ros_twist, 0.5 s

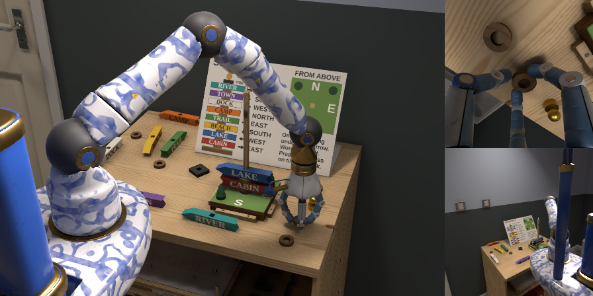R 401 -372 791, 0 -1 -100, 97 26 0, 29, tips 0 -19 143, 22 9 145, -22 9 145. Base. Camera -708 -616 1666, 80 32 -51, 37 -93 -2

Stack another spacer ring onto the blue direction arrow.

twist: {linear: {x: 0.012, y: 0.046, z: 0.222}, angular: {x: 0.00, y: -0.02, z: -0.11}}
gripper: {position: 0.014}
thumb: {thumb_x: 0.000, thumb_y: 0.000, thumb_z: 0.000}
index: {index_x: 0.000, index_y: 0.000, index_z: 0.000}
middle: {middle_x: 0.000, middle_y: 0.000, middle_z: 0.000}
cmd_vel: {linear: {x: 0.000, y: 0.000}, angular: {z: 0.000}}
